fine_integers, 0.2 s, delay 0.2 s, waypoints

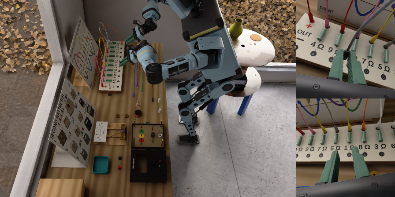R 553 -90 159, 77 16 -62, 20 -98 -1, 24. L 586 103 120, 77 11 -63, 14 -99 1, 10. Base. Camera 458 1596 1420, -3 -67 -74, -100 0 4
55335,-9006,15942,-27271,-2688,-13255,2419,58633,10324,12006,-27775,-2045,-13296,1019,0,0,0

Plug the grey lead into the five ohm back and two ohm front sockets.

52129,-11192,18020,-27355,-2785,-13164,2419,59052,7799,8183,-27148,-3687,-13017,24,27,-4,2
